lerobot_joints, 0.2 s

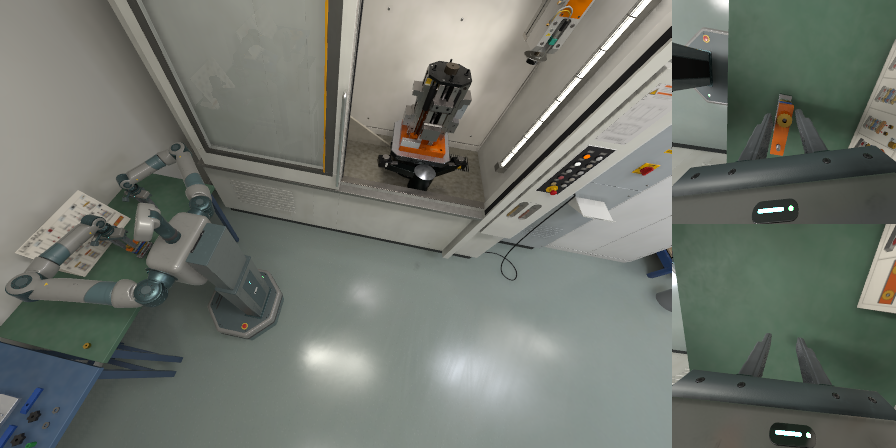R joints 101 53 -106 107 -86 82 -36, 581 -318 78, 0 0 -100, 100 -1 0, 46. L joints 102 15 -97 110 -80 82 -160, 503 -16 129, 0 0 -100, 95 30 0, 43. Torso joints 686. Base. Camera -731 395 1460, 5 -52 -85, -98 -18 5
{"right_j1.pos": 100.9, "right_j2.pos": 53.1, "right_j3.pos": -105.5, "right_j4.pos": 107.1, "right_j5.pos": -85.7, "right_j6.pos": 81.6, "right_j7.pos": -36.3, "right_grip.pos": 36, "left_j1.pos": 102.4, "left_j2.pos": 15.4, "left_j3.pos": -97.1, "left_j4.pos": 109.7, "left_j5.pos": -80.2, "left_j6.pos": 82.4, "left_j7.pos": -159.5, "left_grip.pos": 34, "t1.pos": 685.7, "forward.pos": 0.0, "left.pos": 0.0, "turn_left.pos": 0.0}

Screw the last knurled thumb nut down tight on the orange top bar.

{"right_j1.pos": 100.9, "right_j2.pos": 53.1, "right_j3.pos": -105.5, "right_j4.pos": 107.1, "right_j5.pos": -85.7, "right_j6.pos": 81.6, "right_j7.pos": -36.3, "right_grip.pos": 36, "left_j1.pos": 104.9, "left_j2.pos": 15.2, "left_j3.pos": -98.7, "left_j4.pos": 109.6, "left_j5.pos": -78.2, "left_j6.pos": 80.8, "left_j7.pos": -128.6, "left_grip.pos": 34, "t1.pos": 685.6, "forward.pos": 0.0, "left.pos": 0.0, "turn_left.pos": 0.0}
